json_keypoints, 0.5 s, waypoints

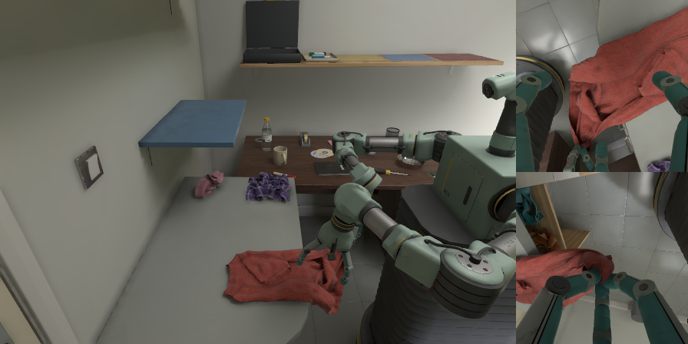R 416 -6 814, 25 29 -93, -86 51 -7, 0, tips 0 -9 147, 2 8 145, -6 4 148. L 521 164 897, 20 -9 -98, 96 20 18, 131, tips 0 73 147, 64 -37 146, -63 -37 146. Base. Camera 669 808 1543, 6 -88 -48, -100 -5 -2
{"right": {"points": [386.4, -40.7, 925.0, 424.6, -11.5, 814.5, 407.3, -1.1, 813.2], "thumb": [0.0, -8.7, 147.1], "index": [1.9, 8.0, 144.7], "middle": [-6.3, 3.9, 147.9]}, "left": {"points": [497.3, 175.1, 1013.9, 593.5, 179.3, 909.9, 448.1, 149.4, 883.5], "thumb": [0.0, 73.4, 146.9], "index": [63.5, -36.7, 146.5], "middle": [-63.3, -37.1, 146.1]}, "base": [0.0, 0.0, 0.000]}

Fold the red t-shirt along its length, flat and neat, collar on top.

{"right": {"points": [386.4, -41.0, 925.0, 437.7, -19.6, 815.7, 394.3, 6.3, 812.2], "thumb": [0.0, 17.2, 129.8], "index": [-20.9, -12.1, 122.6], "middle": [25.0, -14.3, 119.1]}, "left": {"points": [612.9, 133.0, 994.2, 699.3, 135.6, 881.8, 549.3, 126.6, 867.7], "thumb": [0.0, 73.3, 146.9], "index": [63.8, -36.9, 146.5], "middle": [-64.1, -37.3, 146.2]}, "base": [-0.1, 0.0, 0.000]}
